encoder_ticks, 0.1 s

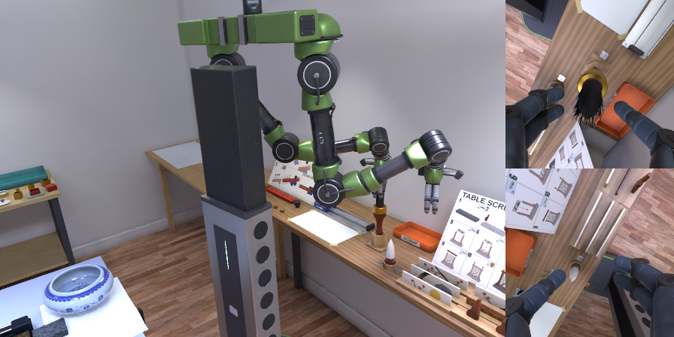R joints 57 -2 123 -138 108 -63, 329 -476 1113, 0 0 -100, -91 -41 0, 56, tips 0 -37 146, 12 36 146, -12 36 146. L joints -55 27 73 -33 -88 -112, 449 -214 1049, -8 -2 -100, 96 28 -9, 58, tips 0 38 145, 12 -38 146, -12 -38 146. Torso joints 827. Base. Camera -896 -1037 1735, 61 72 -34, 74 -66 -9
2698,2022,3452,477,3278,1332,56,0,-37,146,12,36,146,-12,36,146,1426,2359,2880,1673,1047,777,58,0,38,145,12,-38,146,-12,-38,146,827,0,0,2048

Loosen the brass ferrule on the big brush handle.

2698,2022,3454,477,3278,1333,56,0,-37,145,12,36,146,-12,36,146,1429,2335,2862,1697,1152,691,57,0,37,145,12,-37,146,-12,-37,146,827,0,0,2048
